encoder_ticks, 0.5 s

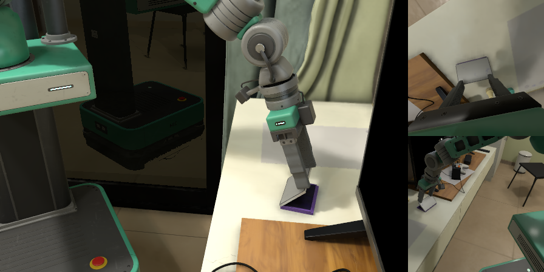R joints -46 65 -12 78 2 28 3, 539 492 64, 26 24 -93, -68 74 0, 66. Torso joints 403. Camera 1062 22 500, -80 39 -47, 44 90 -1
1520,2786,1913,2932,2066,2372,2080,66,403

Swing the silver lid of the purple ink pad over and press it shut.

1521,2873,1913,2832,2066,2382,2078,66,403
